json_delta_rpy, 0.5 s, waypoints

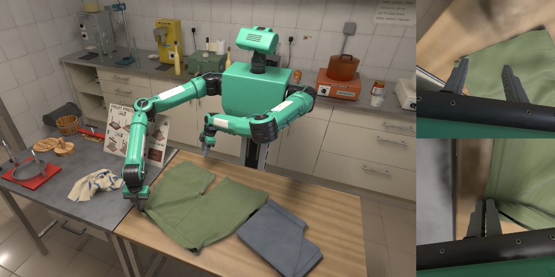R 724 -334 26, 4 1 -100, -35 94 0, 3. L 310 -191 102, 16 -18 -97, 75 66 0, 50. Camera 1311 291 985, -74 -34 -58, -41 91 0

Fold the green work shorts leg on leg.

{"right": {"position": {"x": -1.9, "y": -5.8, "z": 0.2}, "rotation": {"roll": -0.2, "pitch": -0.6, "yaw": 0.0}, "grip": 0.04}, "left": {"position": {"x": -15.0, "y": -80.4, "z": -26.6}, "rotation": {"roll": -2.6, "pitch": -1.8, "yaw": -9.0}, "grip": 0.48}}
